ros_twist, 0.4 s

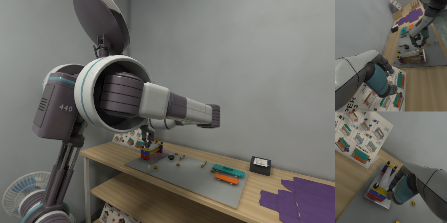R 534 226 136, 4 2 -100, 99 16 4, 0, tips 22 44 153, 24 74 155, 9 55 79. L 583 515 265, 0 1 -100, -65 76 0, 40, tips 22 -28 153, 30 -88 155, 6 -88 154. Camera -242 -659 550, 73 67 -14, 68 -73 4

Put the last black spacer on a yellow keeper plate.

right_twist: {linear: {x: 0.000, y: 0.000, z: -0.023}, angular: {x: 0.00, y: 0.00, z: 0.00}}
right_gripper: {position: 0.000}
right_thumb: {thumb_x: 0.003, thumb_y: 0.000, thumb_z: 0.000}
right_index: {index_x: 0.000, index_y: 0.000, index_z: 0.000}
right_middle: {middle_x: 0.000, middle_y: 0.002, middle_z: 0.000}
left_twist: {linear: {x: 0.000, y: 0.000, z: 0.000}, angular: {x: 0.00, y: 0.00, z: 0.00}}
left_gripper: {position: 0.040}
left_thumb: {thumb_x: 0.000, thumb_y: 0.000, thumb_z: 0.000}
left_index: {index_x: 0.000, index_y: 0.000, index_z: 0.000}
left_middle: {middle_x: 0.000, middle_y: 0.000, middle_z: 0.000}
